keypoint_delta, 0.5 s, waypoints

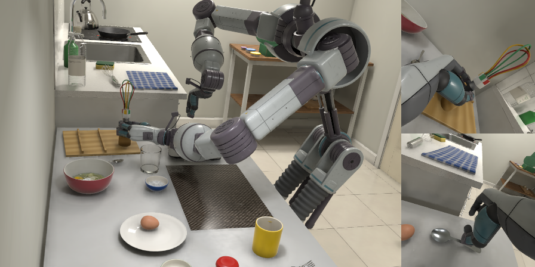R 20 717 1997, -23 97 -2, -12 -1 99, 18, tips 24 32 133, 25 85 135, 9 54 93. L -238 705 1772, -63 8 77, 77 0 64, 17, tips 22 -38 153, 30 -76 154, 6 -76 154. Base. Camera 808, 4 37 93, 99 -11 0

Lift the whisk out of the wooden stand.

R501500500499500496498500505t500499500i500500500m500500500 L500500500489500491512500510t501476492i499516494m500510496 B500500500
